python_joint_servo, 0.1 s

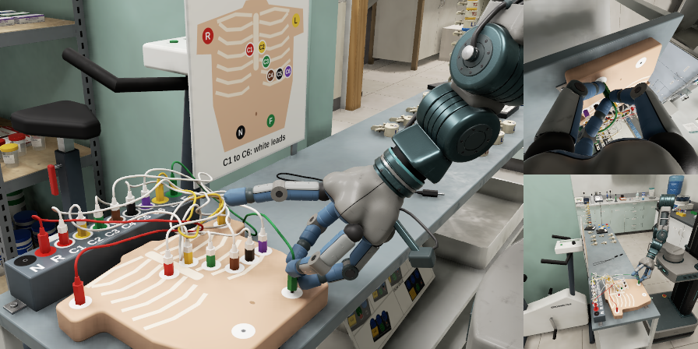R joints 70 -134 15 145 19 -18 27, 386 148 81, 55 40 -73, 60 42 68, 127, tips 0 -27 162, 10 0 154, 0 119 142, -10 0 154. Torso joints 549. Base. Camera 35 651 459, 58 -72 -39, -78 -63 0
arm.servo_j([1.228, -2.331, 0.263, 2.523, 0.330, -0.322, 0.480])
arm.gripper.move(0.127)
arm.move_thumb(0.000, -0.027, 0.162)
arm.move_index(0.010, 0.000, 0.154)
arm.move_middle(0.000, 0.119, 0.142)
arm.move_ring(-0.010, 0.000, 0.154)
torso.move(0.549)
base.move(0.000, 0.000, 0.000)

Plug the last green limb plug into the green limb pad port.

arm.servo_j([1.148, -2.181, 0.203, 2.427, 0.206, -0.029, 0.368])
arm.move_index(0.000, 0.000, 0.148)
arm.move_ring(0.000, 0.000, 0.148)
